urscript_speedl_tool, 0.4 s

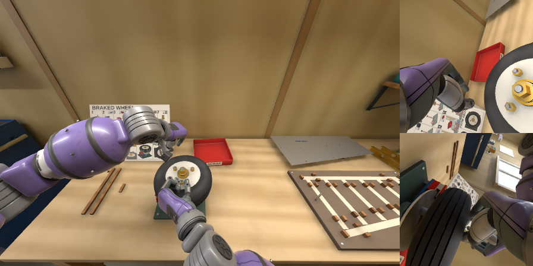R -61 368 261, 14 24 96, -99 -4 15, 9, tips 14 30 125, 15 63 126, 7 43 74, -10 40 66. L -94 329 391, -23 92 33, -65 11 -75, 9, tips 15 -30 125, 15 -64 125, 6 -44 74, -10 -40 66. Base. Head 0 34. Camera 1358, 0 56 83, 100 0 0

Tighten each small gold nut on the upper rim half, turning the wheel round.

speedl(in_tool([0.003, 0.002, -0.002, 0.00, 0.00, 0.00]), a=5) # right
rq_move(238) # right
set_thumb([0.000, 0.007, 0.000]) # right
set_index([0.001, -0.008, 0.001]) # right
set_middle([0.000, 0.000, 0.000]) # right
set_ring([0.000, 0.000, 0.000]) # right
speedl(in_tool([0.000, 0.000, 0.000, 0.00, 0.00, 0.00]), a=5) # left
rq_move(231) # left
set_thumb([0.000, 0.000, 0.000]) # left
set_index([0.000, 0.000, 0.000]) # left
set_middle([0.000, 0.000, 0.000]) # left
set_ring([0.000, 0.000, 0.000]) # left
set_base([0.000, 0.000, 0.000])
set_head([0.00, 0.00])
